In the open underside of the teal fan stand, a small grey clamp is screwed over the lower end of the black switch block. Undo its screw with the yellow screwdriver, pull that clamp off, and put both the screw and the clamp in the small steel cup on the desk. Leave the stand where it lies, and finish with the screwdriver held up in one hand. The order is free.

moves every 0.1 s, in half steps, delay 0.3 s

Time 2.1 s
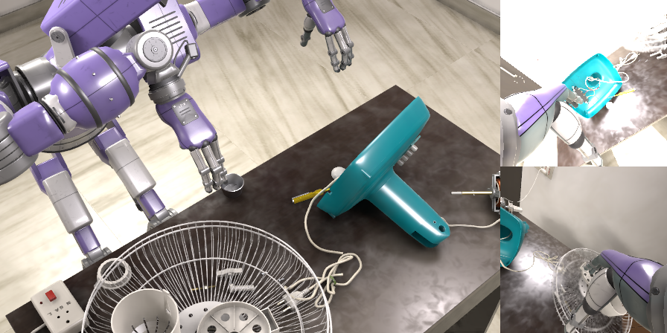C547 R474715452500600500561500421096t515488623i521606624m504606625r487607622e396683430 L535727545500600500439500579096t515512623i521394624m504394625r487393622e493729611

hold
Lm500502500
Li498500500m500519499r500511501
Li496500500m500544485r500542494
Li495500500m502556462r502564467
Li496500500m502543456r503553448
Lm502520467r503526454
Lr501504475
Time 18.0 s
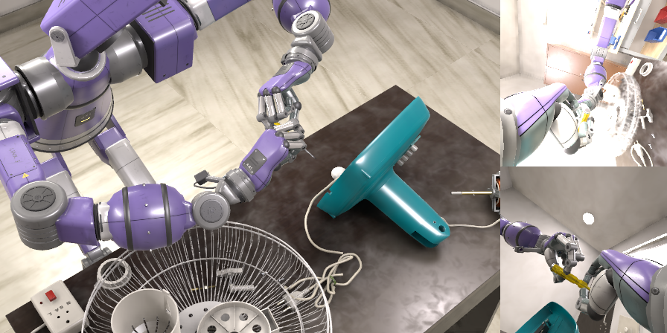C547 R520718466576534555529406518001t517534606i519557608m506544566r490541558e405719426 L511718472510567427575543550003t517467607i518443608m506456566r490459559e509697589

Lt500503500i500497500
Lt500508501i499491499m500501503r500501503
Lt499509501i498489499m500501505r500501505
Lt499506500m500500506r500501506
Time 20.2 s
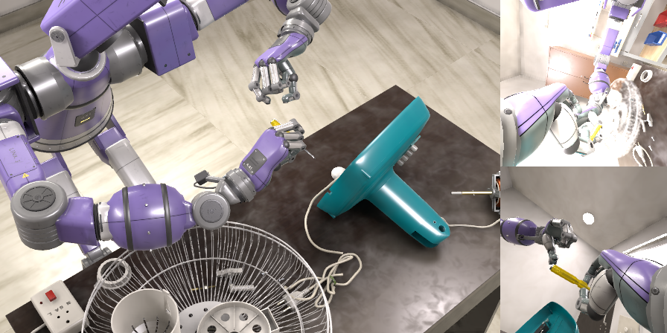C547 R520718466576534555529406518002t518534606i519557608m506545563r489543556e405719426 L509709482511568427575543551020t517477607i517429608m506456574r490460566e506703596

Lt526485503i499480508m499501515r500501507
Lt544466496i501458507m498471545r498492533
Lt546448482i506440493m497419544r495451553
Lt525440469i507448481m499397516r492407533
Lt497447469i509470483m500420488r492407503
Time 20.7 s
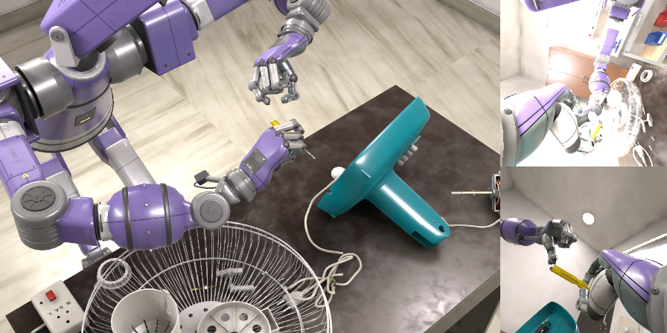C547 R520718466576534555529406518002t518534606i519557608m506545563r489543556e405719426 L509709482511568427575543551018t531471610i516418614m506458583r490461570e506703596

Lt488467478i506488490r498442482
Lt490486491i504500500r501483488
Lt497498499i500517511m500508505r502499499
Lt503504503i498542515m500532513r502519510
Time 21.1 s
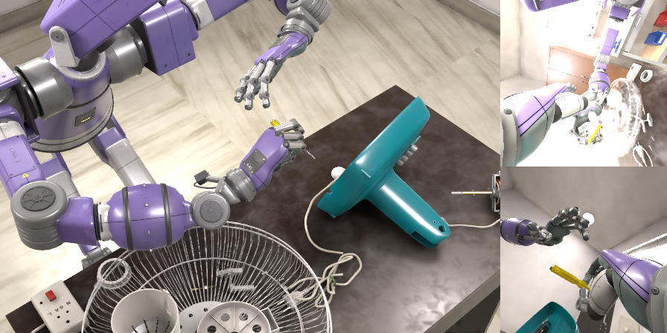C547 R520718466576534555529406518002t518534606i519557608m506545563r489543556e405719426 L509709482511568427575543551029t562400575i525358599m504354609r481364606e506703596

Lt504505504i497551505m501553508r503542510
Lt504506505i498542496m501551498r503552501
Lt503504504i499521494r502541493
Li500509496
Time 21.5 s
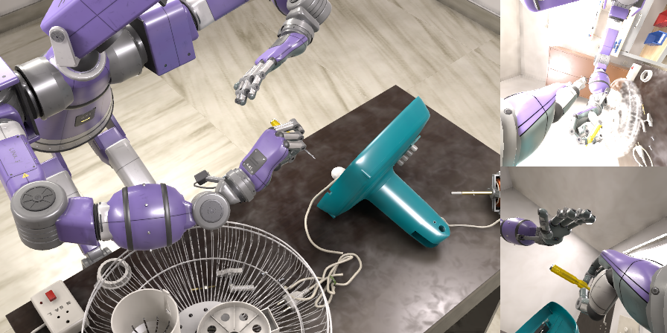C547 R520718466576534555529406518002t518534606i519557608m506545563r489543556e405719426 L509709482511568427575543551004t560399575i525387612m504372618r484372610e506703596

Lm500504497
hold
L502500499503500501500
L502498499503502503500
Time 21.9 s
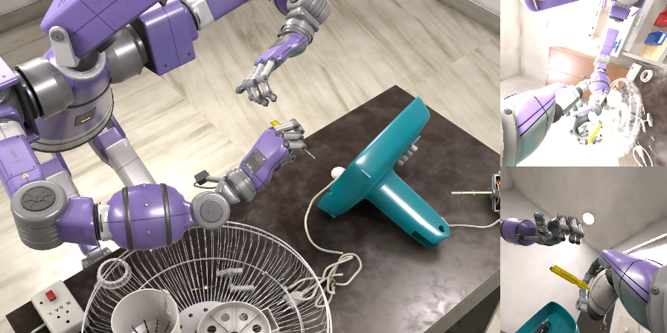C547 R520718466576534555529406518002t518534606i519557608m506545563r489543556e405719426 L509709482511568427575543551000t564404580i523419605m505414612r487421606e506703596

L503496497510504507500
L505496496516508510500
L503496492522512514500
L505494491525512517500
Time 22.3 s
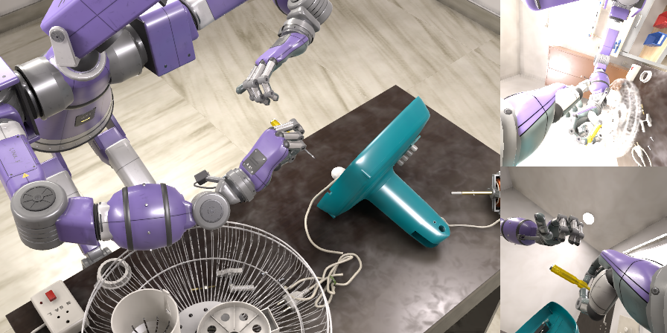C547 R520718466576534555529406518002t518534606i519557608m506545563r489543556e405719426 L509709482508570429575543551000t564404580i523419605m505416611r487422606e506699595

L506492489528514518500
L506492489528514518500
L506494489526514519500
L504494489526514519500
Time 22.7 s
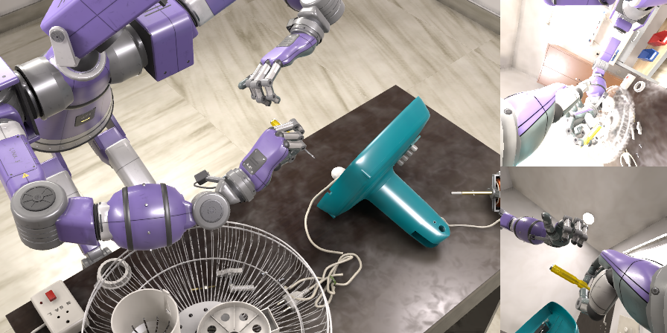C547 R520718466576534555529406518002t518534606i519557608m506545563r489543556e405719426 L510708481493582444575542552000t564404580i523420605m505416611r487422606e506685585

L504498489525514517500
L501506488525512515500
L499516489518508511500
L498528490512506508500
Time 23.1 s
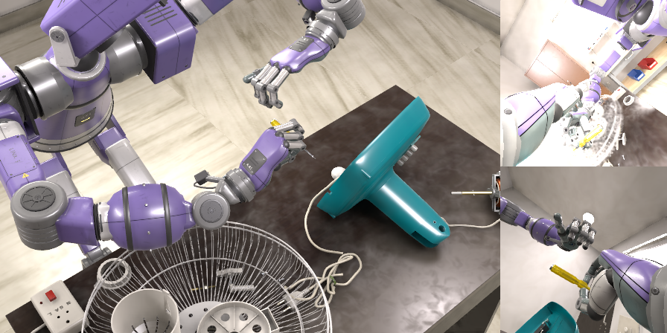C547 R520718466576534555529406518002t518534606i519557608m506545563r489543556e405719426 L510707480478589460575542552000t564404580i523420605m505416611r487422606e507677571

L493538490506504504500
L490546489
L491548491
L492546493
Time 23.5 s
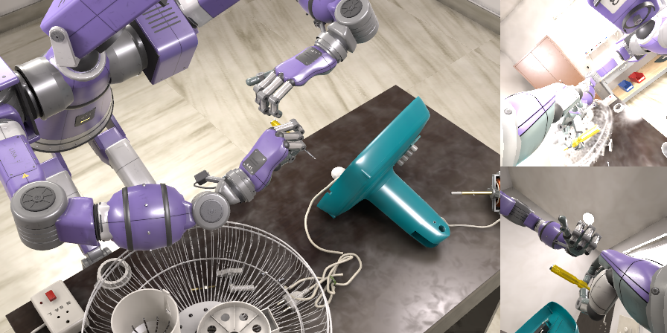C547 R520718466576534555529406518002t518534606i519557608m506545563r489543556e405719426 L509711478469591473575541552000t564404580i523420605m505416611r487422606e508677563

L493546494
L498542496
L500538500
L503530501
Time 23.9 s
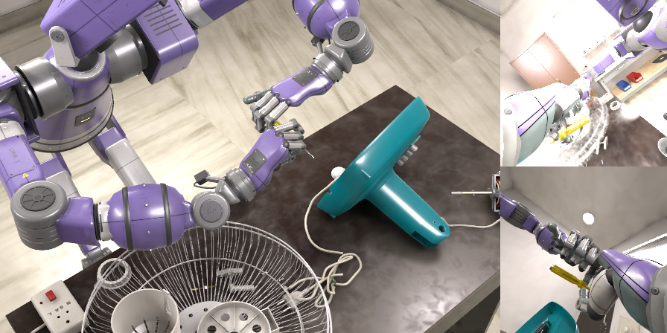C547 R520718466576534555529406518002t518534606i519557608m506545563r489543556e405719426 L507721476469591473575541552000t564404580i523420605m505416611r487422606e510679562

L503522501
L503514501
L500508500
hold
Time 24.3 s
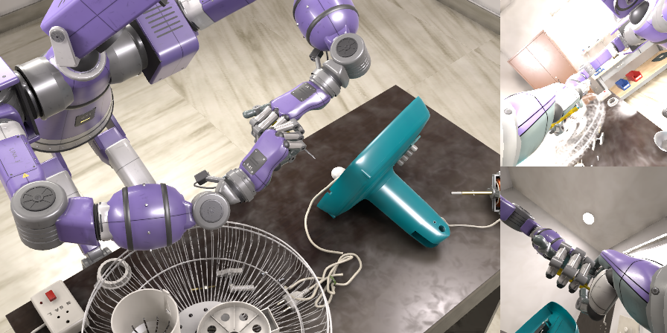C547 R520718466576534555529406518002t518534606i519557608m506545563r489543556e405719426 L508729476469591473575541552000t564404580i523420605m505416611r487422606e511682562

L500500500
hold
hold
Li499513493m500515492r501514492
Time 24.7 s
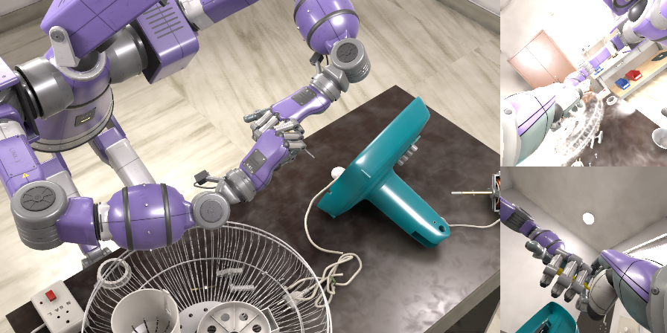C547 R520718466576534555529406518002t518534606i519557608m506545563r489543556e405719426 L508730476469591473575541552000t564404580i523420605m505416611r487422606e512682562

hold
Li499513493m500514492r501513492
Li500510491m500511490r501510490
Li500509491m500510490r500509490
Li500508490m500509489r500508489
